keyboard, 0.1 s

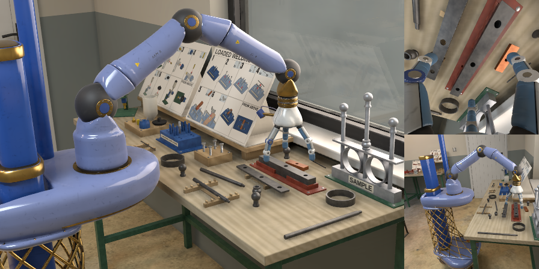R 231 628 1705, -1 100 -1, 88 1 47, 139, tips 0 -76 147, 68 39 147, -68 39 147. Base. Camera 710, -2 31 95, 100 5 0

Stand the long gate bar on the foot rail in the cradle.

> d6 r6 s20 e5 x19 thumb 0 3 1 index -1 -1 0 middle 2 -1 0
